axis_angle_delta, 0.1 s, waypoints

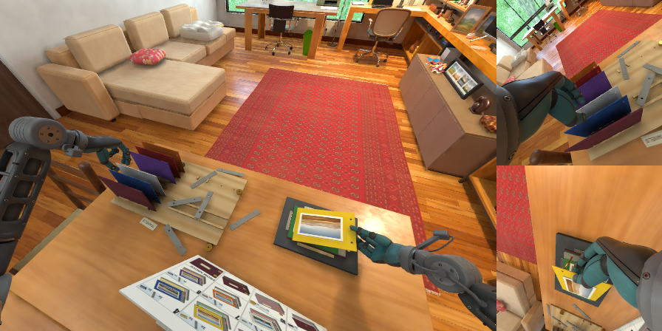R 581 -200 83, 43 89 -16, 4 -19 -98, 0, tips 15 39 124, 24 51 125, 7 52 124, -10 43 56. L 474 589 192, -5 -1 -100, -100 1 5, 20, tips 15 -29 124, 24 -65 126, 6 -64 125, -10 -40 66. Base. Camera 233 28 669, 62 24 -75, 36 -93 0

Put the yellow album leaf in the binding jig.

right position: -0.1 0.2 -0.2; rotation: 0.90 0.28 -0.35 0.1; gripper: 0.0; thumb: 0.1 1.5 -0.5; index: -0.2 -0.6 -0.3; middle: -0.2 -0.7 -0.3; ring: 0.0 0.0 0.0
left position: 0.0 0.1 0.0; gripper: 2.0; thumb: 0.0 0.0 0.0; middle: 0.0 0.0 0.0; ring: 0.0 0.0 0.0
base: -0.1 0.0 0.0
